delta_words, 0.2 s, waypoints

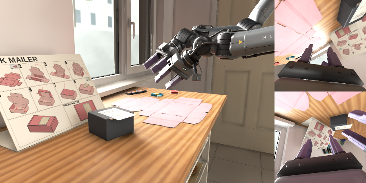R 58 82 927, -76 60 -25, 43 18 -88, 58. L 104 134 850, -63 67 38, -77 -52 -37, 50. Base. Camera 1034, 0 20 98, 100 0 0

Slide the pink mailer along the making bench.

R right 21 down 26 away 8 tipaway 2 ccw 9 L right 47 down 6 away 3 tipnear 2 cw 2 tipleft 3 B500500500
